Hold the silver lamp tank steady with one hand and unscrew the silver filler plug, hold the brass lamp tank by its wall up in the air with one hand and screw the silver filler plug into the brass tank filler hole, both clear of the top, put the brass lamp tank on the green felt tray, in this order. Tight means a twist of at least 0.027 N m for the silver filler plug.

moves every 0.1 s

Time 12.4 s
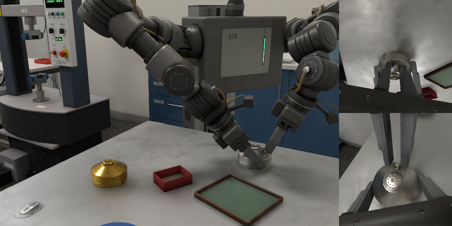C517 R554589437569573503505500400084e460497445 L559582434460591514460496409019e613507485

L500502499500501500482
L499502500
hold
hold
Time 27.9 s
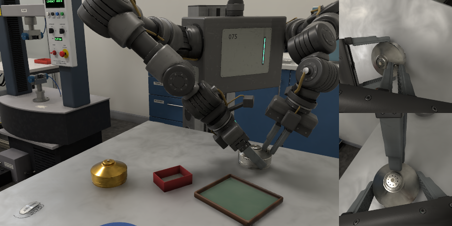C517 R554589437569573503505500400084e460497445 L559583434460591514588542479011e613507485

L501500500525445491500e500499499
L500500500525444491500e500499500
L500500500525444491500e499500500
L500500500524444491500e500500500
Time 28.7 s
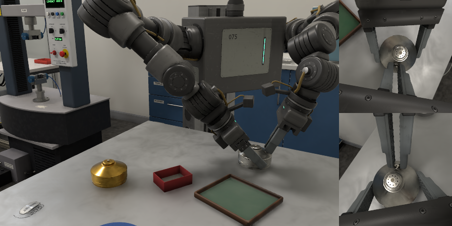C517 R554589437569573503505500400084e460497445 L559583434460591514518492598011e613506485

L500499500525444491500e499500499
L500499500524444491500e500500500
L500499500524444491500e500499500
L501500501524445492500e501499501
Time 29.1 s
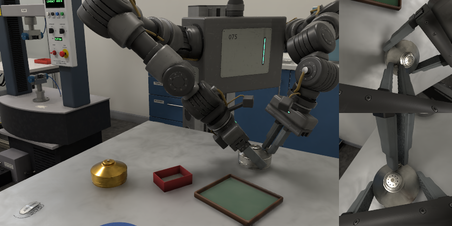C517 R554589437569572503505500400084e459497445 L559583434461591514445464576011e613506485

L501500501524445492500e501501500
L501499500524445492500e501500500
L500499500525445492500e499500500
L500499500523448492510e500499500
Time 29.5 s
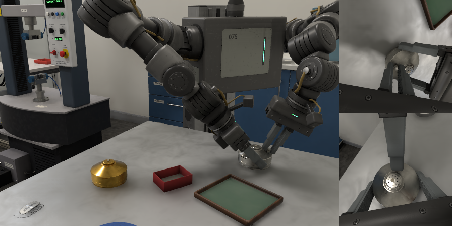C517 R554589437569572503505500400084e459497445 L559583434460591515409459505011e613506485

L500499501515465495507
hold
L500500500502497500500
L500500500499504501500
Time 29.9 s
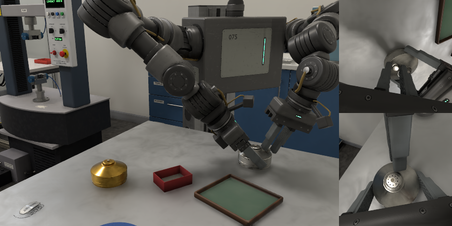C517 R554589437569572503505500400084e459497445 L559582434460590515409463481018e613507485

L500500500491521503500
L501499500482540506500
L501498500477553508500
L501498500475556508500
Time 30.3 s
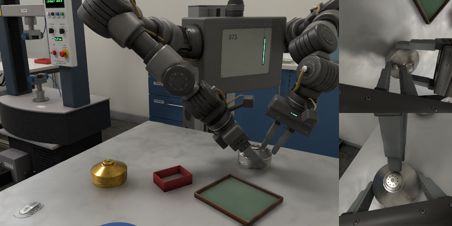C517 R554589437569572503505500400084e459497445 L559582434460591515418458539018e614504485

L501499500475556509500
L500500500476556509500
L501499500476555509500
L500499500475555509500
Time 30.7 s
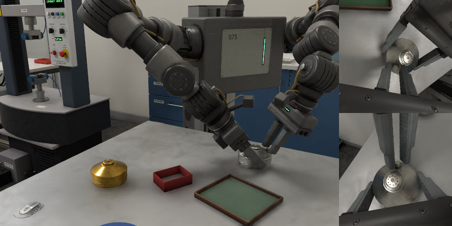C517 R554589437569572503505500400084e459497445 L559582434460591515476474593018e614500486

L500499501475555509500e501495501
L500500500475555508500
L500500500476556508500e500500500
L501500500475556508500
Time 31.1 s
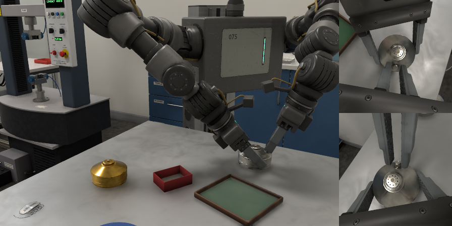C517 R554589437569572503505500400084e459497445 L559582434461591514549507587018e614498487

L500500500476556509500e501503499
L500500500475556509500
L500500500475556509500e501503499
L500500500475556508500
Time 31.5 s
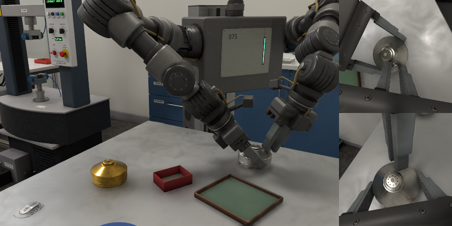C517 R554589437569572503505500400084e460497445 L559582434460591514590536524018e614498487

L500500501475556508500e501501500
L500500501476556508500
L500500500476556509500e501503499
L501500500476556509500
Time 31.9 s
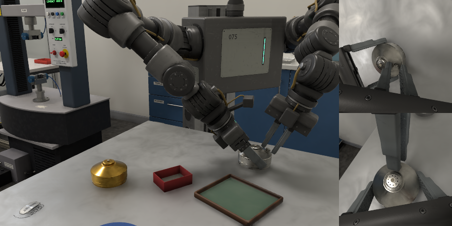C517 R554589437569572503505500400084e459497445 L559582434460591514573541445018e614499487

L500500500475556509500e503500500
L501500501475556508500e501501500
L500499500475555509500
L500499500476556509500e500500500
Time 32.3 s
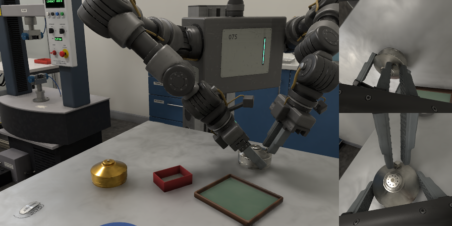C517 R554589437569572503505500400084e459497445 L559582434460591514508519402018e615499487

L501500500476556508500
L500500500477553508500e499503499
L500500500484535505500
L500500500493516503500
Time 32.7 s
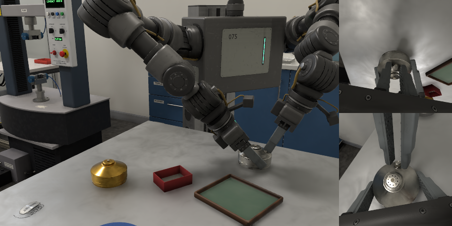C517 R554589437569572503505500400084e460497445 L559582434460591514451492413018e614499487

hold
L500500501
hold
hold
L499501500
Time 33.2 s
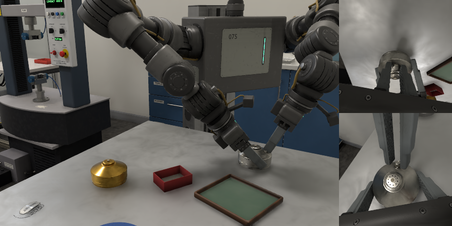C517 R554589437569572503505500400084e460497445 L559582434460591514450492414018e615499487

L499503501500500500482
hold
hold
L500500500
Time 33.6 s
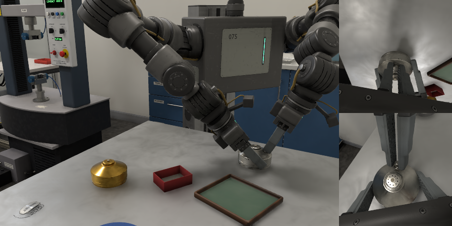C517 R554589437569572503505500400084e460497445 L559583434460591514450492414011e614499487

L500500500501496499500
L500500500509479497500
L500500500518460494500
L500500500523448492500
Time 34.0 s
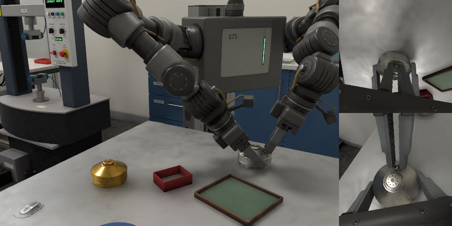C517 R554589437569572503505500400084e460497445 L559583434460591514474504404011e615500486

L500500500524445491500
L500500500524445492500
L500500500524445492500
L500500501524444492500
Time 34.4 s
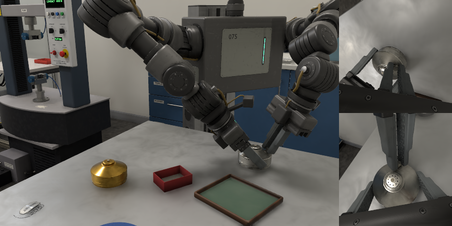C517 R554589437569573503505500400084e460497445 L559583434460591514547533418011e614505485

L500500501525445491500e495506499
L500500501525445492500e497501501
L500500501524445491500e498501500
L500499501524445491500e500499500
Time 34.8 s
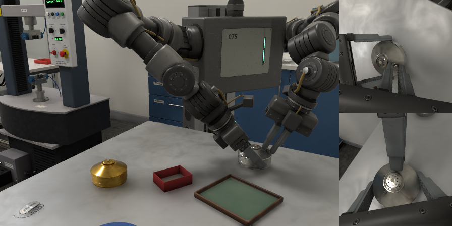C517 R554589437569572504505500400084e460497445 L559583434460591514590541486011e613506485

L500499501524445492500e499500501
L500499501524445492500e500498501
L499499501525445492500e499499500
L499499501525445492500e499499500
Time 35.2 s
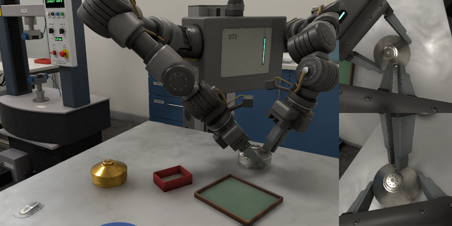C517 R554589437569572504505500400084e459497445 L559583434460591514574523563011e613506485

L499499501524445492500e499499501
L500499501525444492500e500499501
L500499501525444492500e500500500
L500499500525444492500e499500500
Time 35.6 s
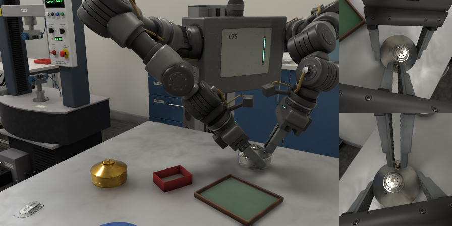C517 R554589437569572503505500400084e459497445 L559583434460591514511489599011e613506485

L499499500524445492500e499501500
L499499501524445492500e500501500
L499499501524445492500e500501500
L500499501525444492500e501499500
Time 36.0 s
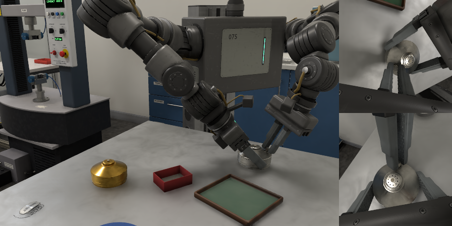C517 R554589437569572503505500400084e459497445 L559582434461591514440463571011e613507485

L500499500525445492500e500498500
L500499500525444492500e501499500
L500499500523448492510e500499500
L500499501515465495507
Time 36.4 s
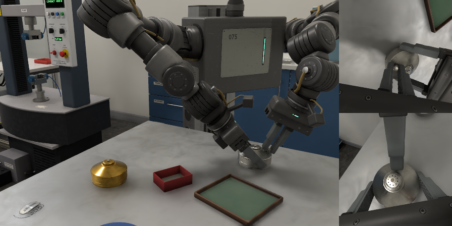C517 R554589437569572503505500400084e459497445 L559582434460591515408460499011e613506485

hold
hold
L500500500499503501500
L500500499491521503500
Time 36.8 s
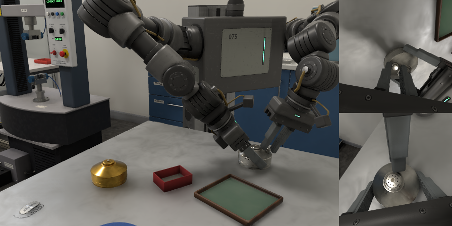C517 R554589437569572503505500400084e460497445 L559582434460591514409462486018e613506485

L500500499482541506500
L501499500476553508500
L501498500475556509500
L501498500475556509500
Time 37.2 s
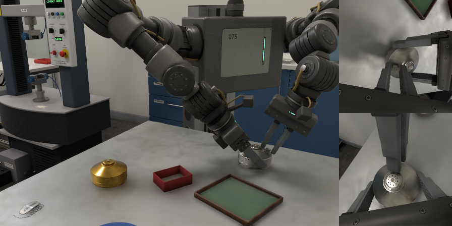C517 R554589437569572503505500400084e460497445 L559582434460591514425459551018e614502486

L501499500476555508500
L501499500476556508500
L500500500476556509500
L500500501475556509500e501496501
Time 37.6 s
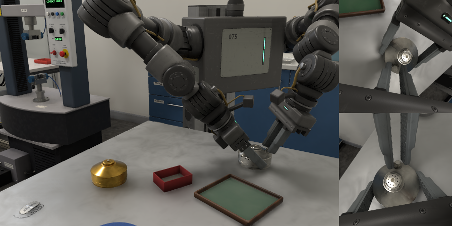C517 R554589437569572503505500400084e460497445 L559582434461591515489479597018e614499487

L500500501475555509500
L500499500475555509500e503500500
L500499500476555508500
L500500500476555508500e500503499
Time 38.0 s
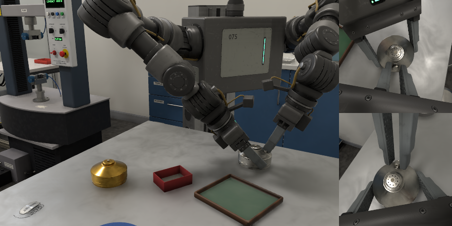C517 R554589437569572503505500400084e459497445 L559582434460591514559513580018e614498487

L500500500475556508500
L500500500475556509500e502503499
L501500500475556509500
L500500501476556509500e501501500
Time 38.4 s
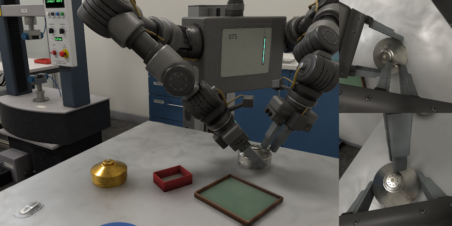C517 R554589437569572503505500400084e459497445 L559582434460591514592539510018e615499487

L501500500475556508500e500500500
L500500500476555508500
L501500500476555508500e500500500
L500500501476556508500
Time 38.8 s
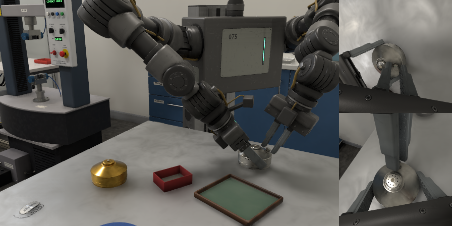C517 R554589437569572503505500400084e459497445 L559582434461591514565539434018e614498487

L500500500475556509500e502500500
L500500500475556509500e502500500
L500500500476555509500e502503499
L500499500476556508500
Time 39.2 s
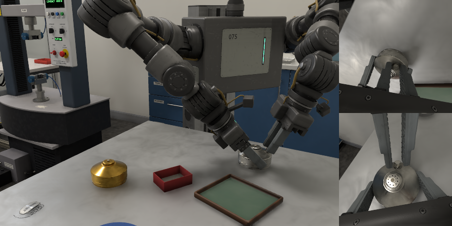C517 R554589437569572503505500400084e459497445 L559582434460591514495513401018e614499487

L500499500477552508500e500500500
L500500501484536505500
hold
hold
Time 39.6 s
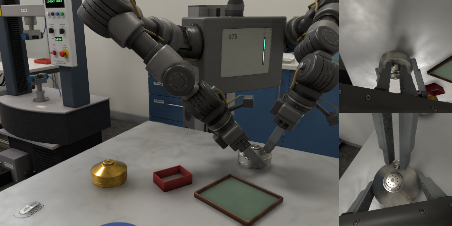C517 R554589437569572503505500400084e459497445 L559582434460591514448490415018e614498487

hold
L500501500
L500502499
hold
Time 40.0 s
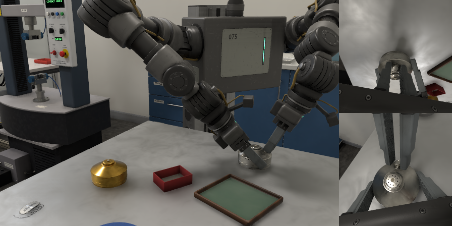C517 R554589437569572503505500400084e459497445 L559582434461591514448491415018e614499487

hold
hold
L501500501500500500482
hold
hold
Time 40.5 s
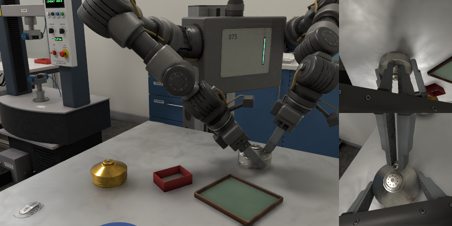C517 R554589437569572503505500400084e460497445 L559582434460591514448491415011e614499487

L500500500
L500500500505489499500
L500500500514469496500
L500500500521453493500
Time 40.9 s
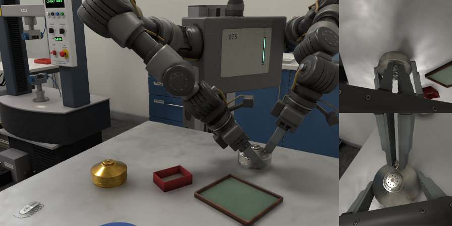C517 R554589437569572503505500400084e459497445 L559582434460591514463499407011e614500486

L500500500524446492500
L500500500524445491500
L500500500524444491500
L500500500524445492500
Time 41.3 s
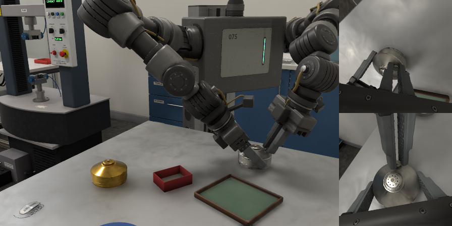C517 R554589437569572503505500400084e459497445 L559582434461591514536530412011e614504486

L500500500524445492500
L500500500524445492500e498506499
L500500500524444491500e498499501
L500500500524445491500e499497501
